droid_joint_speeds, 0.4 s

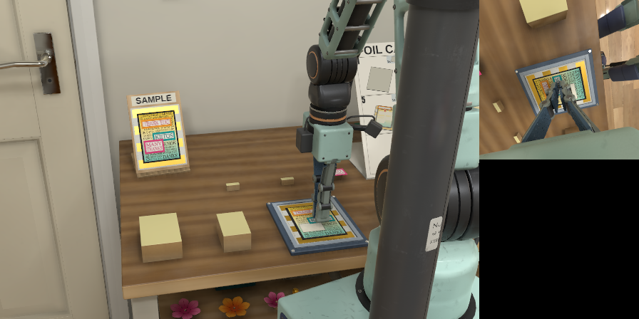R joints 18 11 6 136 -2 34 -86, 346 -66 832, 0 0 -100, -97 23 0, 6. Torso joints 263. Camera -383 443 1355, 82 -38 -43, -43 -90 0

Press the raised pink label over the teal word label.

[0.10, 0.01, -0.04, -0.37, 0.03, 0.37, -0.17, 0.68, 0.000]
